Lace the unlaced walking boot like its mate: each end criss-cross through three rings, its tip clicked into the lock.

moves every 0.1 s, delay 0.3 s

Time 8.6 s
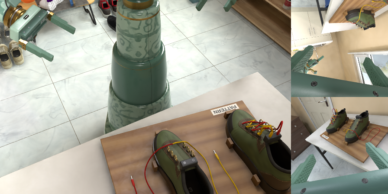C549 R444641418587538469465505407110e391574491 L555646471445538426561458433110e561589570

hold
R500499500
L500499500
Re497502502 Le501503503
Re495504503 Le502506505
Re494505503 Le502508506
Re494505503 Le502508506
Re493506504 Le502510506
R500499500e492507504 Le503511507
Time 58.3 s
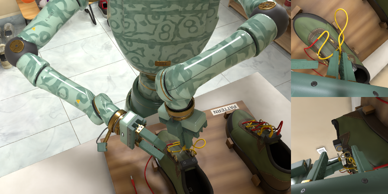C549 R513680355580510441496599510053e410652423 L528678360520597490576478439006e575614407

hold
L498500498499501500500
L496502495499502500500
L495502494499505500500
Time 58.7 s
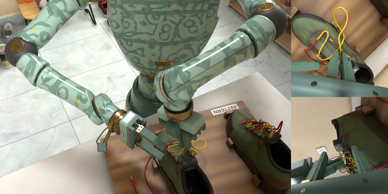C549 R513680355580510441496599510053e410652423 L527679359520597489574478436006e575614407

L497501494499508500500
R500499501 L500500494499514500500
L502500495499519499500
L502499496498520499500
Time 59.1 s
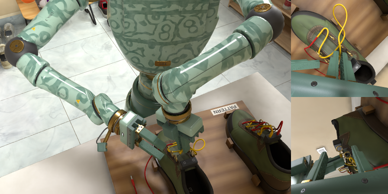C549 R513680355580510441496599510053e410652423 L526679358520597488572477435006e573615407

L501499496498517499500
L501499498499510500500
hold
L500499500500501500500
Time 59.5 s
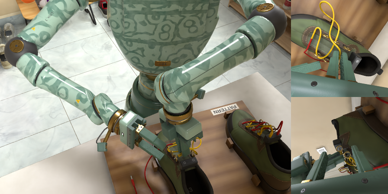C549 R513680355580510441496599510053e410652423 L526680355517597481552475419006e575614407

hold
hold
hold
L498500500
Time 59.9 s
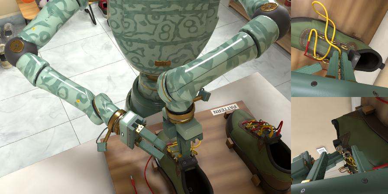C549 R513680355580510441496599510053e410652423 L526679354515597479545474414006e577614407

L496500499
L495500498500501500500
L496500498500502500500
L495500498500504501500
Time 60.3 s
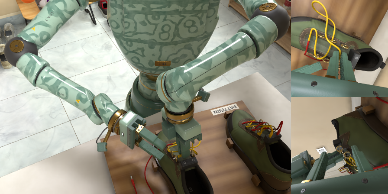C549 R513680355580510441496599510053e410652423 L526679354515596479544474414006e576614407

L495499497499505501500
hold
L499500500500501500500
hold
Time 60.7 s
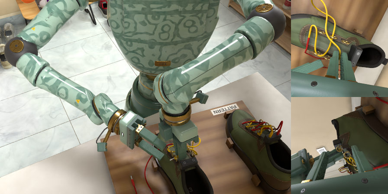C549 R513680355580510441496599510053e410652423 L524680353514597478541474412006e574615407

hold
hold
hold
hold
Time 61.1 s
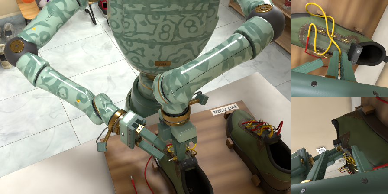C549 R513680355580510441496599510053e410652423 L523680352513597478539474412006e574615407

R502500495500500499462
R504500490
R505501488501500499500
R506501488501500499500
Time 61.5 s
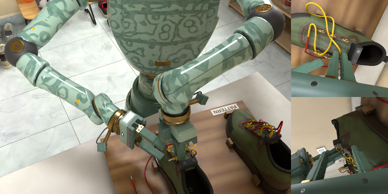C549 R513680355580510441496599510053e410652423 L523680352513597478539474412006e574615407

R507501491
R507500493500500499500
hold
R501500499
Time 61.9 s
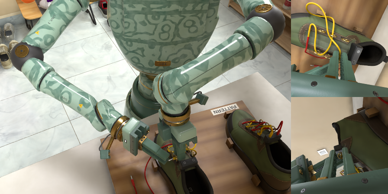C549 R516680350580509441498599511015e413655422 L523680353513597478539474412006e574615407

hold
R500500501500500500486
hold
hold
hold
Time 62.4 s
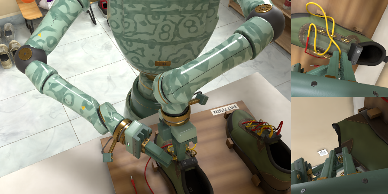C549 R517680348580508441498599511015e416657421 L523680352513597478539474412006e574615407

hold
hold
L500499500500500500510
L500499500500500500506
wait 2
